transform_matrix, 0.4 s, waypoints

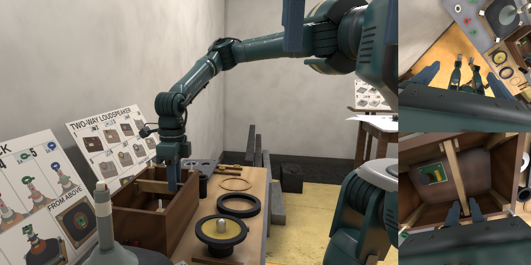R 432 -335 118, -2 0 -100, -59 -81 1, 24. L 401 113 444, 0 0 -100, 0 -100 0, 110. Base. Camera 630 328 417, -36 -90 -23, -93 38 -1
right matrix: 0.807 -0.590 -0.025 0.432 -0.590 -0.808 0.005 -0.335 -0.023 0.011 -1.000 0.118; gripper: 0.024
left matrix: 1.000 0.002 0.000 0.401 0.002 -1.000 0.000 0.113 0.000 0.000 -1.000 0.444; gripper: 0.110
base: 0.000 0.000 0.000

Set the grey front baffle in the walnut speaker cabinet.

right matrix: 0.807 -0.590 -0.023 0.431 -0.590 -0.807 0.004 -0.336 -0.021 0.010 -1.000 0.137
left matrix: 1.000 0.002 0.001 0.401 0.002 -1.000 0.000 0.114 0.001 0.000 -1.000 0.444
